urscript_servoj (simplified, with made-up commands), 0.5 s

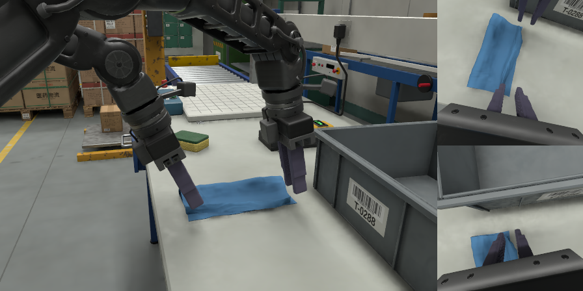R joints 4 43 -28 64 -7 58 35, 623 -476 51, 12 -17 -98, -83 -56 0, 24. L joints -49 63 -3 67 -10 41 -4, 515 -310 49, 23 -34 -91, -83 -56 0, 24. Torso joints 520. Camera -27 -534 359, 89 29 -35, 31 -95 0
right: servoj([0.0623, 0.7494, -0.4937, 1.1163, -0.1203, 1.0111, 0.6193])
right: rq_move(199)
left: servoj([-0.8495, 1.0945, -0.0590, 1.1685, -0.1736, 0.7170, -0.0660])
left: rq_move(199)
set_torso([0.520])

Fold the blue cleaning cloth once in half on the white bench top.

right: servoj([0.0356, 0.6311, -0.5082, 1.1029, -0.1430, 1.1390, 0.5821])
right: rq_move(55)
left: servoj([-0.9134, 1.0070, -0.0553, 1.1265, -0.1724, 0.8653, -0.0234])
left: rq_move(48)
